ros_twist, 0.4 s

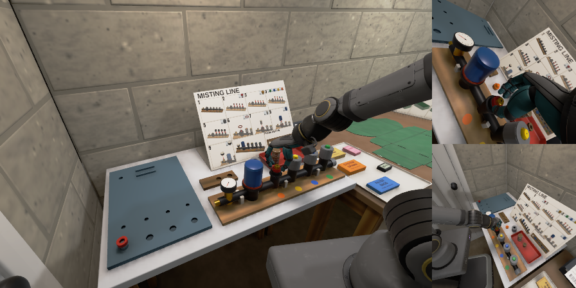R 382 93 926, 0 0 -100, 79 61 0, 26, tips 13 21 104, 20 59 105, 5 60 105. Camera -81 320 1283, 86 -8 -50, -11 -99 -3

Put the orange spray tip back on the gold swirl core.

twist: {linear: {x: 0.008, y: 0.006, z: 0.045}, angular: {x: 0.00, y: 0.00, z: 0.02}}
gripper: {position: 0.029}
thumb: {thumb_x: 0.000, thumb_y: -0.007, thumb_z: 0.000}
index: {index_x: 0.000, index_y: 0.006, index_z: 0.000}
middle: {middle_x: -0.001, middle_y: 0.005, middle_z: 0.000}
